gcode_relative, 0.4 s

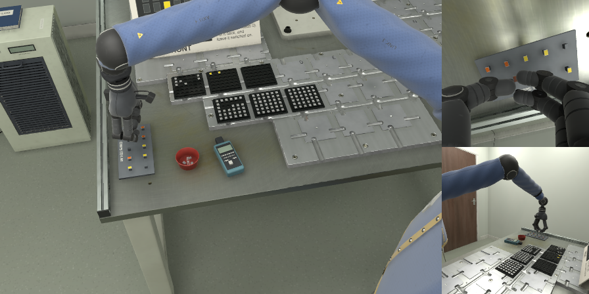R 929 95 58, 0 0 -100, -42 91 0, 0, tips 0 -11 159, 15 10 161, -15 8 159. Base. Camera 195 645 1046, 39 -50 -77, -82 -58 -3

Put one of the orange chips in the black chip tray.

G91 G1 X-6.9 Y-90.4 Z2.1 A-0.3 B-0.1 C-22.7 S0.0
